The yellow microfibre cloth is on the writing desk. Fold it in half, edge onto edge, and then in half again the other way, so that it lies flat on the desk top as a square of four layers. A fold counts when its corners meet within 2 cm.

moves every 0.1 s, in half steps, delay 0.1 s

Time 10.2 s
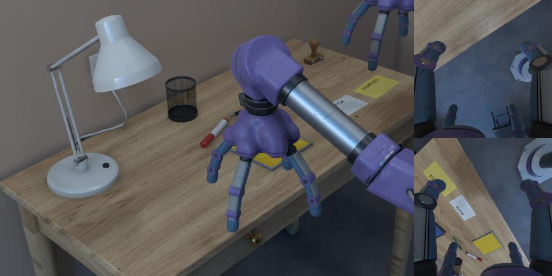C532 R604679638500600500447500415195t500390679i609500679m500609679r391500679 L519696516500600500552500585196t500610679i610500679m500390679r390500679

hold
Lt500491504i495500502m500505502r505500502
Lt500455512i483498507m500517507r517499507
Lt500417508i445496512m499555512r555498512
Lt500392487i433495509m499567509r567497509
Lt500408472i437497502m499563502r563497502
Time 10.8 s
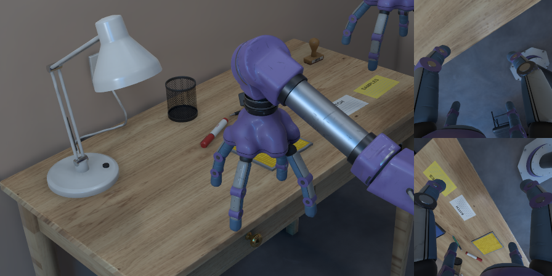C532 R604679638500600500447500415195t500390679i609500679m500609679r391500679 L519696516500600500552500585138t500566691i592498686m500408686r408499686

Lt500446474i464498498m500536498r536498498
Lt500480487i493499500m500506500r507499500
Lt500494495i500500499m500499500r499500500
Lt500505504i496502490m500505491r505501491
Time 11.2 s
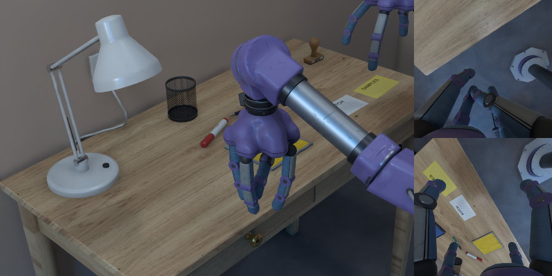C532 R604679638500600500447500415195t500390679i609500679m500609679r391500679 L519696516500600500553500585000t500476664i534495690m499466690r466496690

Lt500511508i492504469m501508468r508503468
Lt500517511i500505450m501503450r504503449
Lt500521512i507503455m501496453r495503455
Lt500525516i510501474m501502467r490501477
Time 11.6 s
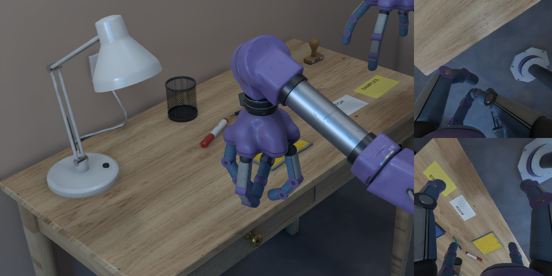C532 R604679638500600500447500415195t500390679i609500679m500609679r391500679 L519696516500600500553500585000t500474661i524499660m499464670r477499659

Lt500513507i505500491m500497486
Lt500504502i503500497m500497496r495500497
Lm500501499r497500496
Lt500511504m500505502
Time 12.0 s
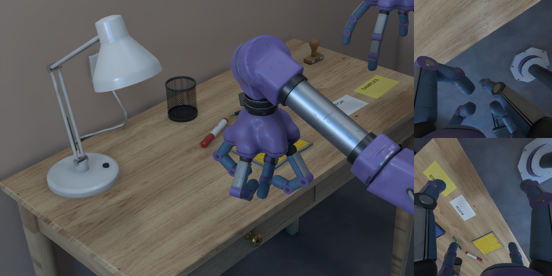C532 R604679638500600500447500415195t500390679i609500679m500609679r391500679 L519696516500600500553500585015t500500678i533500633m500466634r467500636

hold
Lt500511504m500505502
Lt500511503m500505502
Lt500511503m500505502
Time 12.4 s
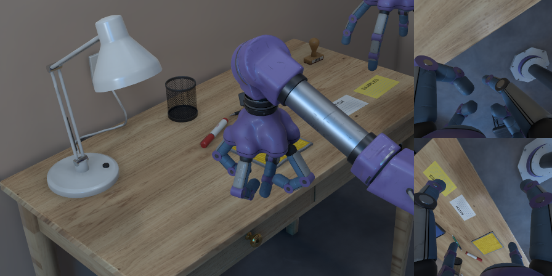C532 R604679638500600500447500415195t500390679i609500679m500609679r391500679 L519696516500600500553500585021t500511682i534500632m500471636r466500632

Lt500511503m500506501
Lt500511502m500506501
Lt500511502m500506501
Lt500511501m500506501
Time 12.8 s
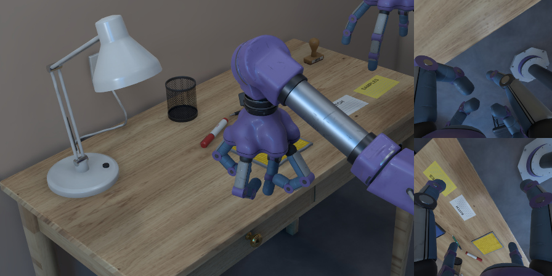C532 R604679638500600500447500415195t500390679i609500679m500609679r391500679 L519696516500600500553500585028t500525686i534500632m500477638r466500632

Lt500511501m500506501
Lt500511501m500506501
Lt500506500m500506501
Lt500501499m500506501
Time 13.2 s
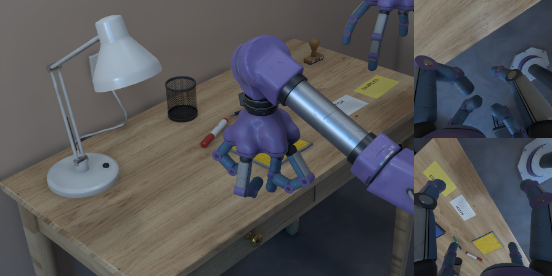C532 R604679638500600500447500415195t500390679i609500679m500609679r391500679 L519696516500600500553500585035t500539687i534500632m500484640r466500632

L502502514501502501500t500498498m500506500
L505504539503502503500t500496498m500506500
L509506567504504504500t500496498m500506500
L512508586505506509500t500495498m500504501
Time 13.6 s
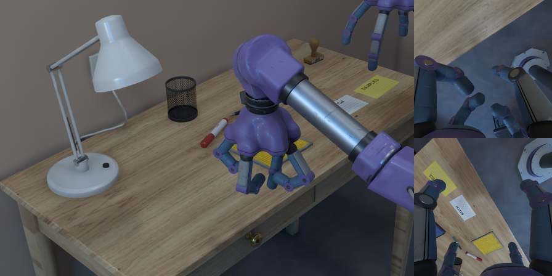C532 R604679638500600500447500415195t500390679i609500679m500609679r391500679 L519696520499600501553500585028t500539686i534500632m500491641r466500632

L514510597506506510500t500495497m500502502
L515510602508506509500t500495497m500500504
L514510603508508509500t500496497m500500504
L514510603508508509500t500495497m500499504
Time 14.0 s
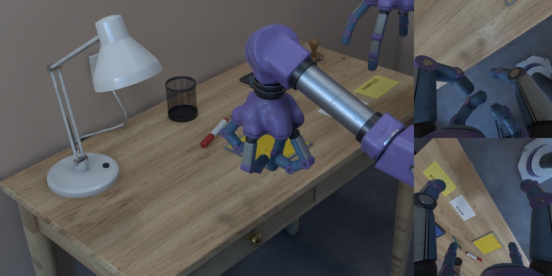C532 R604679638500600500447500415195t500390679i609500679m500609679r391500679 L522698540494600505557499582018t500532682i534500632m500495643r466500632

L514510603508508512500t500495497m500499504
L514510603508508512500t500495497m500499504
L515512602509508510500t500496497m500499504
L514514603509508510500m500499504
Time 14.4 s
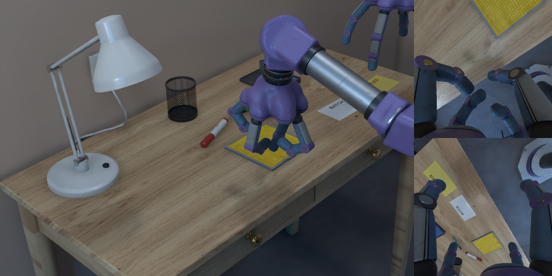C532 R604679638500600500447500415195t500390679i609500679m500609679r391500679 L524701562488599510562500579013t500526679i534500632m500494648r466500632

L514516603509508510500m500499504
L514516603511508512500m500498504
L514520597511508512500m500498504
L514522594509508510500m500498504
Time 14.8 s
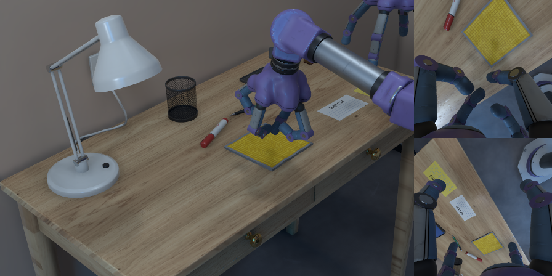C532 R604679638500600500447500415195t500390679i609500679m500609679r391500679 L527704584482597517566500575012t500524677i534500632m500492654r466500632

L511518581509506510500m500498504
L508514563508506509500m500498504
L505510539m500498504
Lm500498504
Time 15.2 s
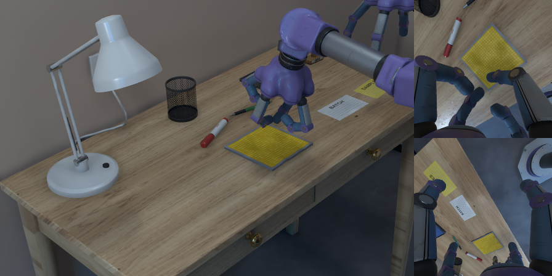C532 R604679638500600500447500415195t500390679i609500679m500609679r391500679 L529707602476595522570500571015t500524677i534500632m500490658r466500632

Lm500498504
L499502499503500500500m500498504
Lm500498504
Lm500502502
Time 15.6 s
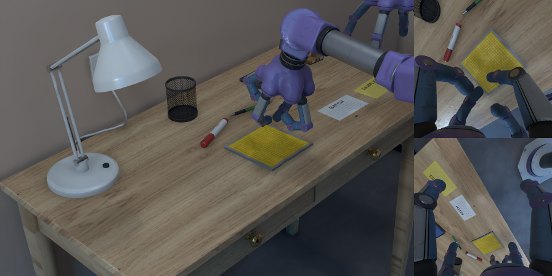C532 R604679638500600500447500415195t500390679i609500679m500609679r391500679 L530708604476594524570500571018t500524677i534500632m500487664r466500632

L500498500m500497504
Lm500496504
Lm500494505
Lm500495504
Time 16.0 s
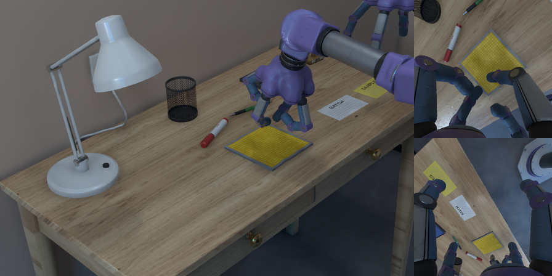C532 R604679638500600500447500415195t500390679i609500679m500609679r391500679 L529708604476594524570500571020t500524677i534500632m500484668r466500632

Lm500496504
Lm500497503
Lm500497503
Lm500497503
Lm500497503
Lm500497503
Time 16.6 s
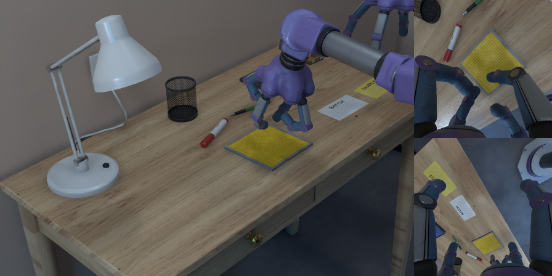C532 R604679638500600500447500415195t500390679i609500679m500609679r391500679 L530708604476594524570500571028t500524677i534500632m500477676r466500632

Lm500497503
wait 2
L500514494497500500500
L504534486496500501500
L504554480494500500500
